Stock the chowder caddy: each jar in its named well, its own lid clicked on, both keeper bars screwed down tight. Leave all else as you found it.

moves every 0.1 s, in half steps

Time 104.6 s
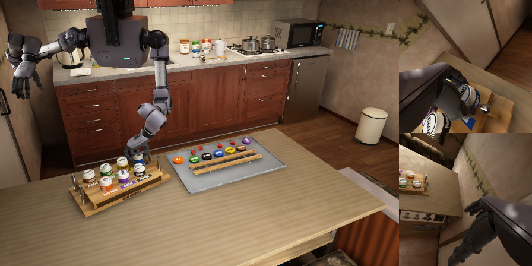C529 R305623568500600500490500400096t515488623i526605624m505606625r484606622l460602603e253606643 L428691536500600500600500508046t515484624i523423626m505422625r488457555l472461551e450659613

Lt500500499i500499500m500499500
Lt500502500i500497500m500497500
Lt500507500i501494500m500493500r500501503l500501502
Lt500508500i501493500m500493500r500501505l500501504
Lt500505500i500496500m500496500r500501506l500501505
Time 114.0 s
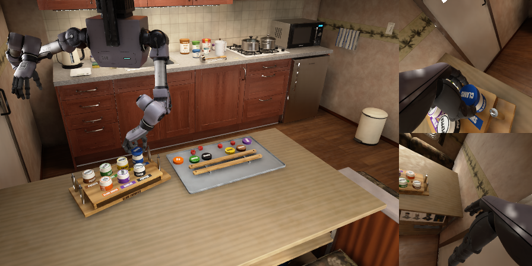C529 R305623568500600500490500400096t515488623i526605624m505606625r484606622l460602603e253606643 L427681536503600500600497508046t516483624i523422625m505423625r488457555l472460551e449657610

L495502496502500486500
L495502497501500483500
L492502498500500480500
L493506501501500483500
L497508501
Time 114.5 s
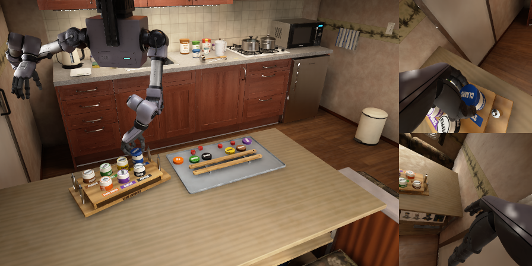C529 R305623568500600500490500400096t515488623i526605624m505606625r484606622l460602603e253606643 L426683535517599501598483508046t516483624i523422625m505423625r488457555l472460551e438656608

L504506500500500496500
L509506500
L509504500500500504500
L509504500500500509500
L508504502499500517500
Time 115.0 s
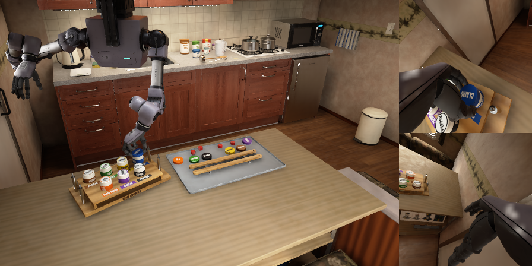C529 R305623568500600500490500400096t515488623i526605624m505606625r484606622l460602603e253606643 L428684535514599501599486508046t516483624i523422625m505423625r488457555l472460551e441657608

L506506501497500521500
L504506502497500521500
L500504500499500517500t502471493i499515498
hold
L500502500
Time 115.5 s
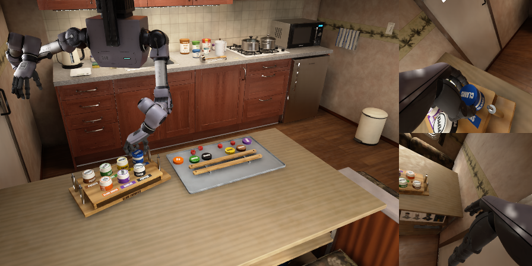C529 R305623568500600500490500400096t515488623i526605624m505606625r484606622l460602603e253606643 L428685535500600500600500508046t516483624i523422625m505423625r488457555l472460551e450658611

hold
hold
L500502500t502468491i499517497m500516496
L500506500t502466490i499518497
L500510500m500517495
L500514500t503466490
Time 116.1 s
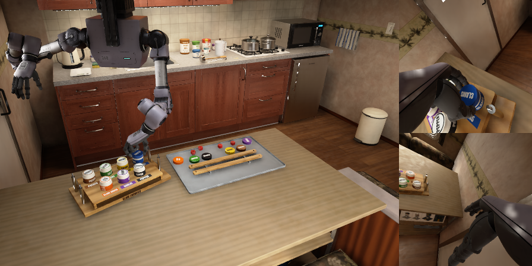C529 R305623568500600500490500400096t515488623i526605624m505606625r484606622l460602603e253606643 L428686535500600500600500508045t514483624i523422625m505423625r488457555l472460551e450658611

L499516502
L499522502
L499524502
L501524503
L501514503t506470490i499518496
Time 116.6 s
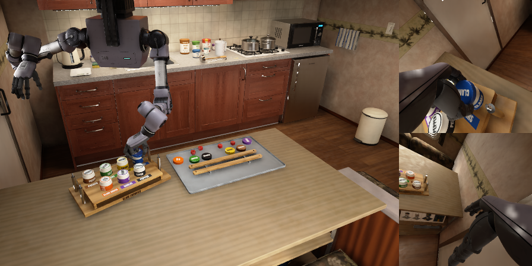C529 R305623568500600500490500400096t515488623i526605624m505606625r484606622l460602603e253606643 L428689535500600500600500508038t513478623i523423625m505426624r488457555l472460551e450658611

hold
L502508505
L502500505
L502490505
L502480505
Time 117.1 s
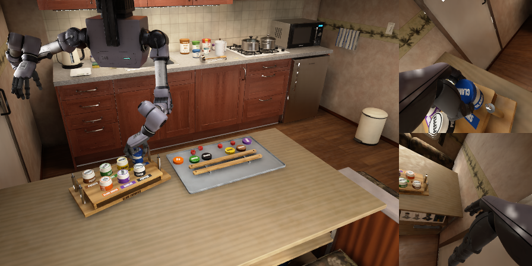C529 R305623568500600500490500400096t515488623i526605624m505606625r484606622l460602603e253606643 L428688535500600500600501508037t514477623i523423625m505426624r488457555l472460551e450658611

L501478503t505473492i499519496
L500482500500500500500t504481496i499515498m500510498
L500488500t503484496i499514498m500508498
Lt503483496
Lt502483496
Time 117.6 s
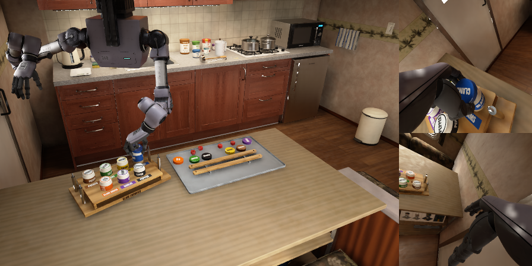C529 R305623568500600500490500400096t515488623i526605624m505606625r484606622l460602603e253606643 L428684535500600500600500508036t516477623i523423625m505427625r488457555l472460551e451658611

hold
hold
L501502498
L501506498
L501508498
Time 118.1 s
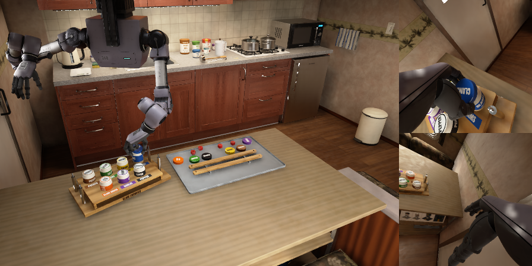C529 R305623568500600500490500400096t515488623i526605624m505606625r484606622l460602603e253606643 L428685535500600500600500508036t516477623i523423625m505428625r488457555l472460551e450658611

L501510498
L502510496
L502510496
L501508498
Lt501484496i499513498m500508498
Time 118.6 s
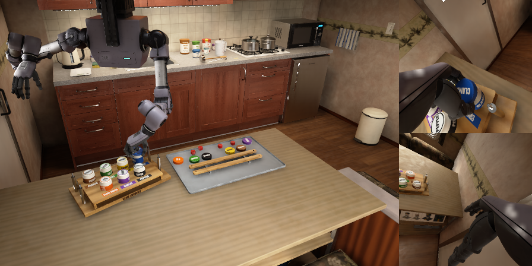C529 R305623568500600500490500400096t515488623i526605624m505606625r484606622l460602603e253606643 L428687535500600500600500508036t516477623i523423625m505428625r488457555l472460551e450658611

L500502500t500495499i500504499m500503499
Lt500501500i500499500m500499500
hold
Lt500501500i500499500m500498500
Lm500498500
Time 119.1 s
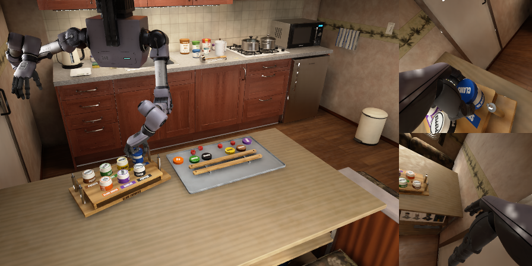C529 R305623568500600500490500400096t515488623i526605624m505606625r484606622l460602603e253606643 L428687535500600500600500508040t516479624i523421626m505427625r488457555l472460551e450658611

Lt500503500i500497500m500497500
Lt500509500i501493500m500493500r500501503l500501502
Lt500512501i501491500m500490501r500501505l501502505
Li501494500r500501505l501503505
Li500499500r500501505l500502506
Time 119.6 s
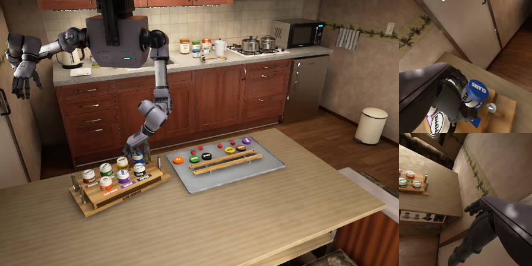C529 R305623568500600500490500400096t515488623i526605624m505606625r484606622l460602603e253606643 L428687535500600500600500508057t515488624i524413626m505418625r488458559l473461554e450658611

Li500502500m500498500r500501505
Lr500501505l500500503
hold
hold
hold
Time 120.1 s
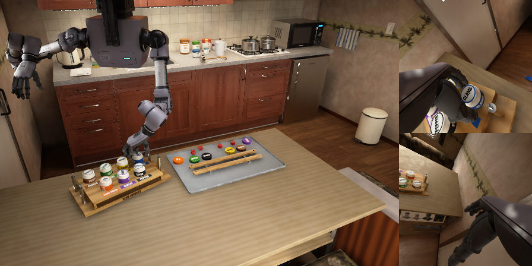C529 R305623568500600500490500400096t515488623i526605624m505606625r484606622l460602603e253606643 L428687535500600500600500508062t515492625i524414625m505415625r489460566l473463559e450658611

hold
hold
hold
L500498500
L499496502
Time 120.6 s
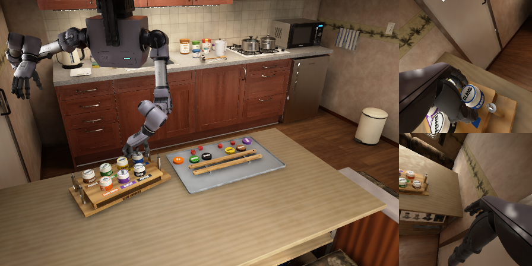C529 R305623568500600500490500400096t515488623i526605624m505606625r484606622l460602603e253606643 L428687535500600500600500508062t515492625i524414625m505415625r489460566l473462559e450658611

L497494505
L498496508
L499496506
hold
L499498502
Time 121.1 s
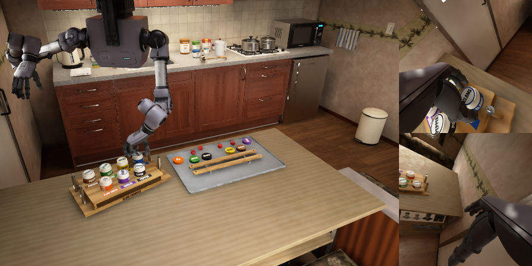C529 R305623568500600500490500400096t515488623i526605624m505606625r484606622l460602603e253606643 L428686536500600500600500508062t515492625i524414625m505415625r489460566l473462559e450658612

hold
hold
hold
L500480500t500499500i500501500m500501500
L500458500t500497500m500502500
L501430498t500491500i500504500m500504499r500500498l500500499
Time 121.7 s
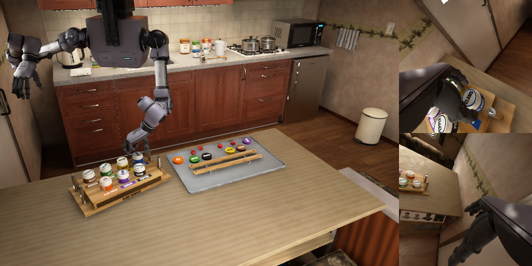C529 R305623568500600500490500400096t515488623i526605624m505606625r484606622l460602603e253606643 L428682536500600500600500508061t515491625i524415625m505415625r489460566l473462559e450658611

L501418498t500499500i500501500m500501500r500501500l500500501
L501428498
L500450500l500500501
L499476502r500500501
L500492500
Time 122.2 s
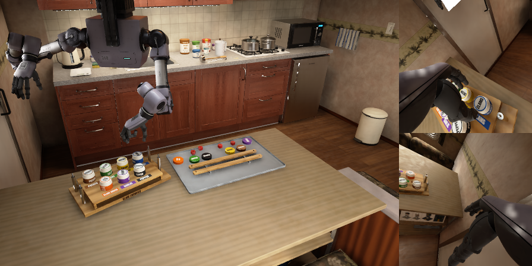C529 R305623568500600500490500400096t515488623i526605624m505606625r484606622l460602603e253606643 L428667536500600500600500508058t515490625i524416625m505417625r489461566l473463560e452655606

hold
hold
hold
B495496500
B485489500
B474480500
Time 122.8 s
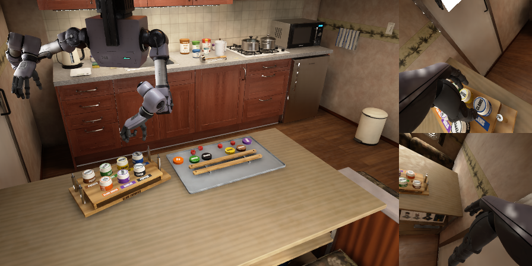C529 R304623570500600500490500400096t515488623i526605624m505606625r484606622l460602603e252606646 L427667538500600500600500508058t515490625i524416625m505417625r489460566l473463560e450655608

B464472500
B458466500
B452461500
B448458500
B448458500
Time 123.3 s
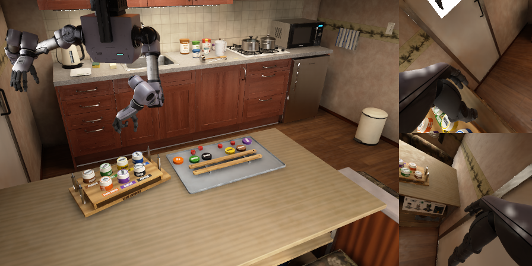C529 R288623594500600500490500400096t515488623i526605624m505606625r484606622l460602603e236606669 L411667562500600500600500508058t515490625i524416625m505417625r489460566l473463560e435655632

B451460501
B454463501
B460468500
B469476500
B479483500
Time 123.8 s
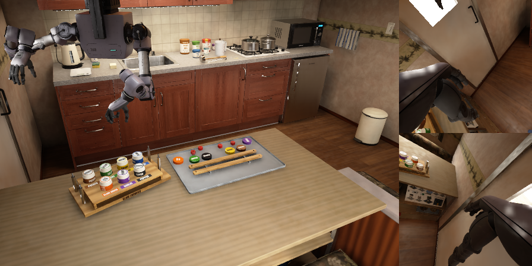C529 R273623618500600500490500400096t515488623i526605624m505606625r484606622l460602603e221606693 L395667586500600500600500508058t515490625i524416625m505417625r489460566l473463560e419655656

B490492500
hold
hold
hold
hold
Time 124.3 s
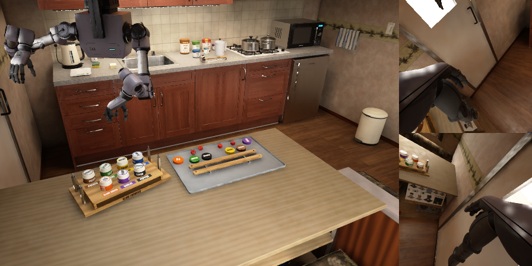C529 R271623620500600500490500400096t515488623i526605624m505606625r484606622l460602603e219606696 L394667589500600500600500508058t515490625i524416625m505417625r489460566l473463560e418655658

hold
L505498503500494500500
L510498507500486500500
L519496511500478500500
L524494514500470500500
L530494516500464500500
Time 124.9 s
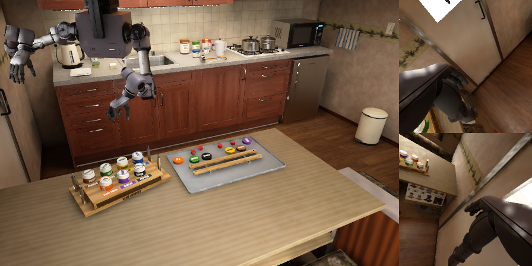C529 R271623620500600500490500400096t515488623i526605624m505606625r484606622l460602603e219606696 L397666591500600500597500523058t515490625i524416625m505417625r489460566l473463560e423657663

L530496516500464500500
L530494516500464500500
L530494516500464500500
L529494518500464500500
L526496515500468500500
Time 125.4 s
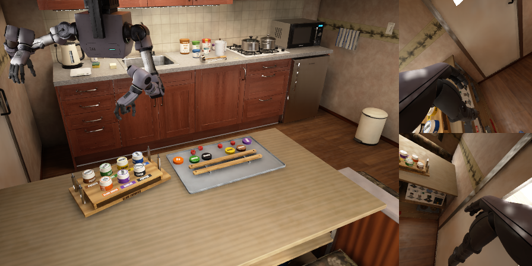C529 R271623620500600500490500400096t515488623i526605624m505606625r484606622l460602603e219606696 L405665595500600500585500553058t515490625i524416625m505417625r489460566l473463560e433658674

L521496512500474500500
L513498506500484500500
L505498503500492500500
L502500501
hold
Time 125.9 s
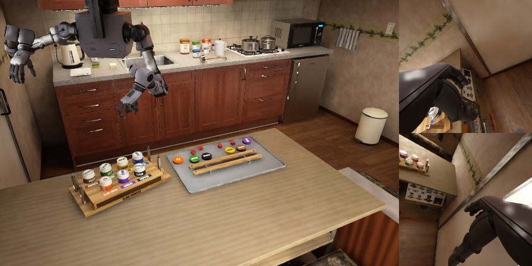C529 R271623620500600500490500400096t515488623i526605624m505606625r484606622l460602603e219606696 L408664597500600500577500564058t515490625i524416625m505417625r489460566l473463560e437658678

hold
hold
R500504500 L500502500
R500510500e500510500 L500508500e500510500
R500516500e500518500 L500518500e500518500
R500522500e501526498 L500524500e500526500
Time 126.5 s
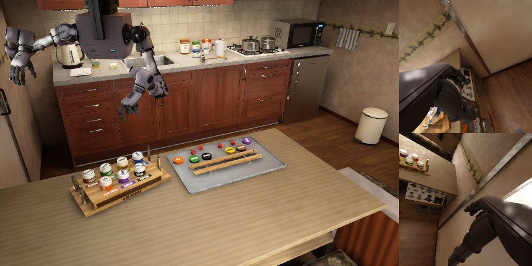C529 R271625620500600500490500400096t515488623i526605624m505606625r484606622l460602603e219608696 L408667597500600500577500564058t515490625i524416625m505417625r489460566l473463560e437660678

R500528500e500530500 L500528500e500530500
R500536500e500536500 L500536500e502538501
R500542500e499540502 L500542500e500542500
R500548500e498542504 L500546500e498544504
R500554500e499542506 L500554500e497546507
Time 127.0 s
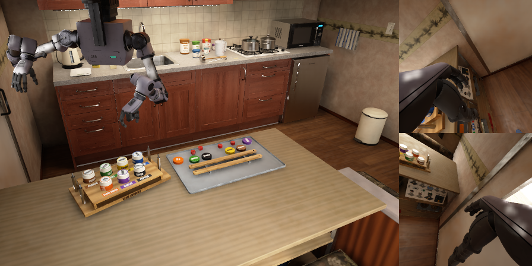C529 R271636620500600500490500400096t515488623i526605624m505606625r484606622l460602603e219617696 L408677597500600500577500564058t515490625i524416625m505417625r489460566l473463560e437669678

R500550500e500542504 L500550500e497544505
R500544500e499542502 L500544500e499544502
R500540500e500540500 L500538500e501542498
R500540500e500542500 L500540500e500542500
R500540500e500542500 L500542500e500542500
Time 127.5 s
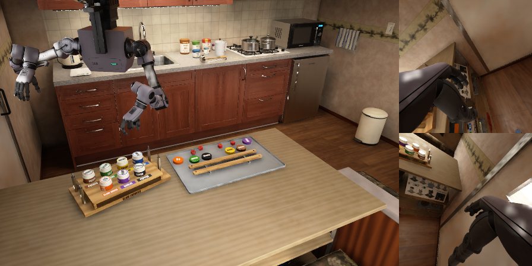C529 R271648620500600500490500400096t515488623i526605624m505606625r484606622l460602603e219628697 L408689597500600500577500564058t515490625i524416625m505417625r489460566l473463560e437680679

R500542500e500542500 L500544500e499544502
R500542500e500542500 L500542500e500542500
R500544500e500544500 L500544500e500544500
R500542500e500544500 L500542500e501544498
R500544500e500544500 L500544500e500544500
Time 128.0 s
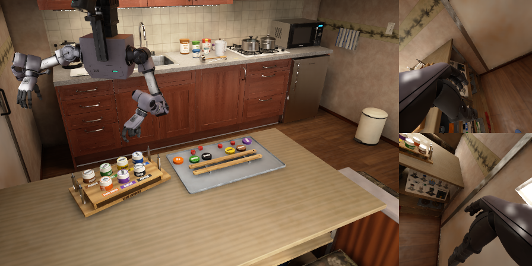C529 R271658620500600500490500400096t515488623i526605624m505606625r484606622l460602603e219639697 L408699597500600500577500564058t515490625i524416625m505417625r489460566l473463560e437692679

R500542500e500542500 L500542500e500542500
R500544500e500544500 L500542500e500544500
R500544500e500544500 L500544500e500544500
R500544500e500544500 L500544500e500544500
R502542501e500542500 L500542500e500542500
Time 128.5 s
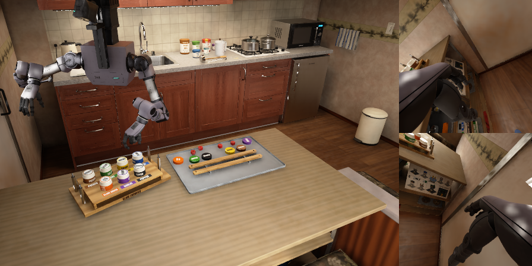C529 R271670620500600500490500400096t515488623i526605624m505606625r484606622l460602603e219651697 L408711597500600500577500564058t515490625i524416625m505417625r489460566l473463560e437703679

R500542500e500542500 L500542500e500542500
R500542500e500542500 L500542500e500542500
R500542500e500542500 L500542500e500544500
R500542500e500542500 L500540500e500542500
R500540500e500540500 L500540500e500542500
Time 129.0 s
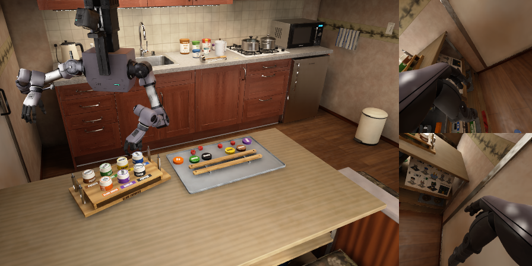C529 R271681620500600500490500400096t515488623i526605624m505606625r484606622l460602603e219661697 L408722597500600500577500564058t515490625i524416625m505417625r489460566l473463560e437714679

R500540500e500542500 L500542500e500542500
R500540500e501542498 L500540500e500542500
R500544500e500542500 L500542500e500542500
R500542500e500542500 L500542500e500542500
R500542500e500542500 L500544500e499544502
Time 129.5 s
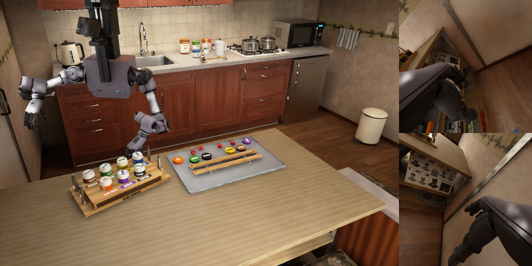C529 R271692620500600500490500400096t515488623i526605624m505606625r484606622l460602603e219672697 L408733597500600500577500564058t515490625i524416625m505417625r489460566l473463560e437725679

R500540500e500542500 L500540500e500542500
R500542500e500542500 L500542500e500542500
R500542500e500542500 L500542500e500542500
R500542500e500542500 L500542500e500544500
R500542500e500542500 L500542500e500544500
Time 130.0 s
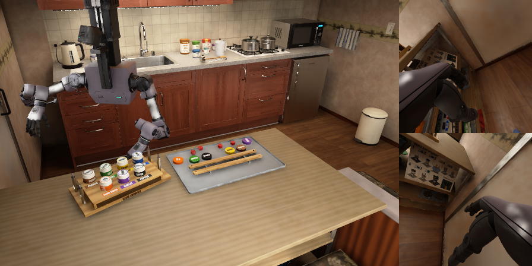C529 R271703620500600500490500400096t515488623i526605624m505606625r484606622l460602603e219683697 L408744597500600500577500564058t515490625i524416625m505417625r489460566l473463560e437735679

R500544500e500544500 L500544500e500544500
R500544500e500544500 L500544500e500544500
R500542500e500544500 L500542500e500544500
R500542500e500544500 L500542500e500544500
R500544500e500542500 L500542500e500542500
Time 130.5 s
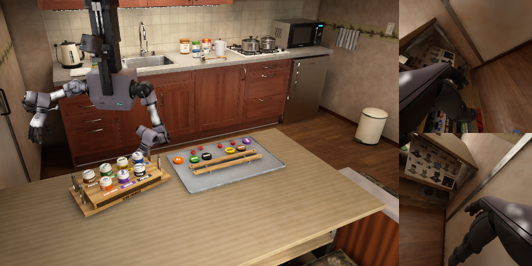C529 R271714620500600500490500400096t515488623i526605624m505606625r484606622l460602603e219694697 L408755597500600500577500564058t515490625i524416625m505417625r489460566l473463560e437747679

R500544500e500542500 L500542500e500542500
R500538500e501542498 L500538500e501542498
R500530500e501542494 L500530500e504540495
R500524500e501536494 L501524498e504534495
R500516500e500522496 L500516500e502520496
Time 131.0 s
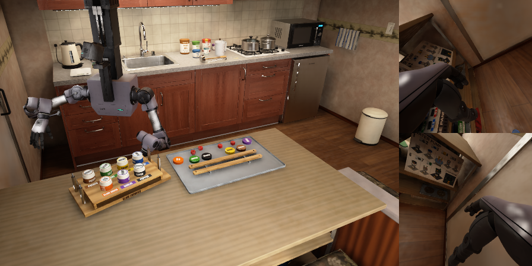C529 R271722620500600500490500400096t515488623i526605624m505606625r484606622l460602603e219705696 L408763596500600500577500564058t515490625i524416625m505417625r489460566l473463560e437757678

Re500510500 L500510500e500510500
hold
R500502500
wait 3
R500502500 L500502500
R500506500 L500508500
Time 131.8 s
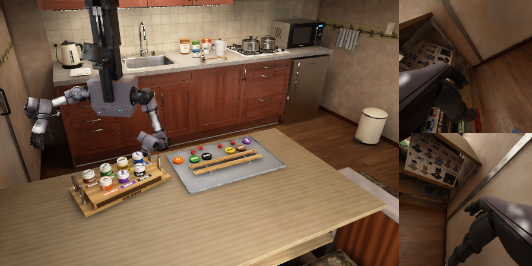C529 R271723620500600500490500400096t515488623i526605624m505606625r484606622l460602603e219706696 L408764597500600500577500564058t515490625i524416625m505417625r489460566l473463560e437758678

R500514500e500514500 L500514500e499514502
R500522500e501524498 L500522500e501524498
R500530500e501534498 L500528500e501534498
R500536500e500536500 L500534500e500538500
R500542500e499540502 L500542500e500542500
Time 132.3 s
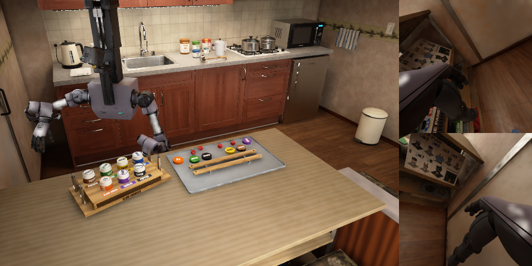C529 R271729620500600500490500400096t515488623i526605624m505606625r484606622l460602603e219712696 L408770597500600500577500564058t515490625i524416625m505417625r489460566l473463560e437764678

R500548500e498542504 L500550500e498544504
R500552500e499542506 L500552500e497544505
R500552500e500542504 L500550500e497544505
R500544500e499540502 L500544500e499542502
R500540500e500540500 L500542500e499542502
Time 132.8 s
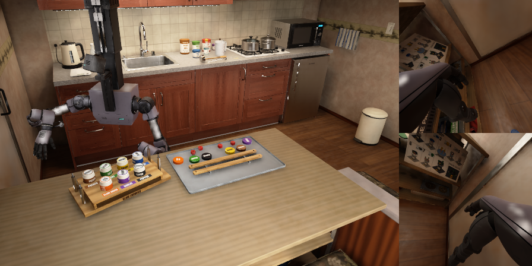C529 R271740620500600500490500400096t515488623i526605624m505606625r484606622l460602603e219723697 L408781597500600500577500564058t515490625i524416625m505417625r489460566l473463560e437775679

R500542500e500542500 L500542500e500544500
R500544500e500544500 L500544500e500544500
R500542500e500544500 L500542500e501544498
R500542500e500544500 L500542500e500544500
R500540500e500542500 L500540500e501542498
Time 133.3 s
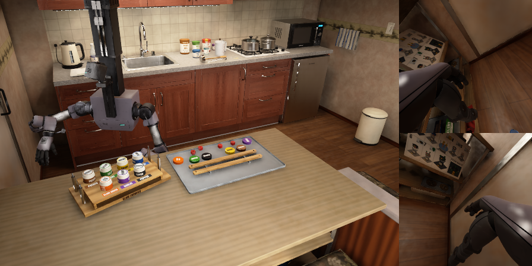C529 R271751620500600500490500400096t515488623i526605624m505606625r484606622l460602603e219734697 L408793597500600500577500564058t515490625i524416625m505417625r489460566l473463560e437786679

R500544500e500542500 L500544500e500542500
R500544500e500542500 L500544500e500542500
R500542500e500542500 L500542500e500542500
R500540500e500542500 L500540500e500542500
R500542500e500544500 L500542500e500544500
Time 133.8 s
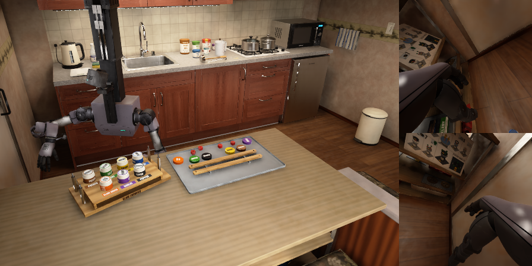C529 R271762620500600500490500400096t515488623i526605624m505606625r484606622l460602603e219745697 L408804597500600500577500564058t515490625i524416625m505417625r489460566l473463560e437797679

R500546500e500544500 L500544500e500544500
R500544500e500542500 L500542500e500542500
R500542500e500542500 L500544500e500542500
R500540500e500542500 L500542500e500544500
R500544500e500542500 L500544500e500544500
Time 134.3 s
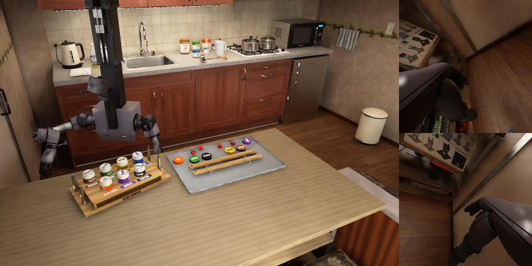C529 R271773620500600500490500400096t515488623i526605624m505606625r484606622l460602603e219756697 L408815597500600500577500564058t515490625i524416625m505417625r489460566l473463560e437808679

R500544500e500544500 L500544500e500544500
R500540500e501544498 L500540500e500542500
R500542500e500542500 L500542500e500542500
R500546500e499542502 L500544500e500544500
R500544500e500544500 L500544500e500544500
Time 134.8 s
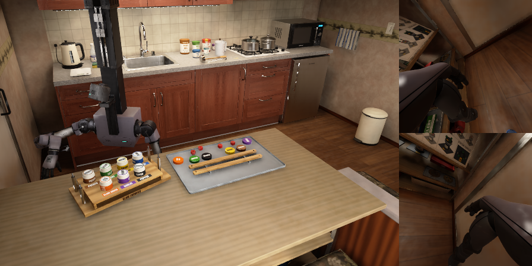C529 R271786620500600500490500400096t515488623i526605624m505606625r484606622l460602603e219767697 L408827597500600500577500564058t515490625i524416625m505417625r489460566l473463560e437819679

R500544500e500544500 L500544500e500544500
R500540500e500542500 L500540500e500542500
R500542500e500542500 L500542500e500542500
R500544500e500544500 L500544500e500544500
R500542500e500544500 L500542500e500544500
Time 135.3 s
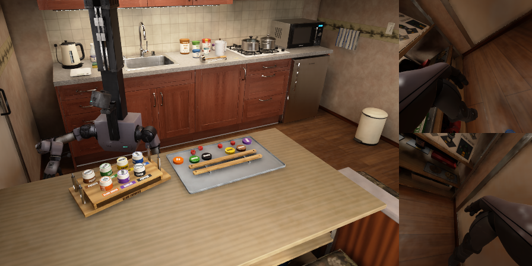C529 R271797620500600500490500400096t515488623i526605624m505606625r484606622l460602603e219779697 L408838597500600500577500564058t515490625i524416625m505417625r489460566l473463560e437831679

R500540500e501542498 L500540500e501542498
R500540500e500542500 L500540500e500542500
R500540500e500542500 L500540500e500542500
R500538500e501544498 L500538500e501542498
R500532500e501544494 L500532500e503542495
